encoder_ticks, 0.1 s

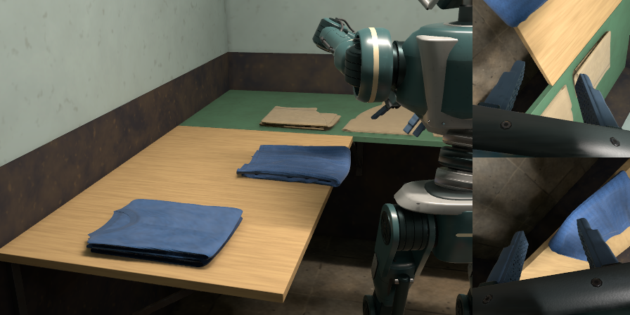R joints 79 34 -96 108 86 -48 27, 412 13 941, 3 56 -83, -70 60 38, 59. L joints 98 13 -116 96 60 -96 29, 529 126 989, 50 52 -69, 62 34 71, 60. Torso joints 443. Base. Camera -1407 457 1489, 94 6 -33, 5 -100 -3
2943,2432,955,3274,3024,1500,2360,59,3165,2200,733,3137,2729,958,2382,60,443,0,0,2048

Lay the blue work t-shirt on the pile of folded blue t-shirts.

2896,2423,954,3282,2984,1556,2433,59,3139,2174,715,3117,2712,928,2437,60,443,0,0,2048
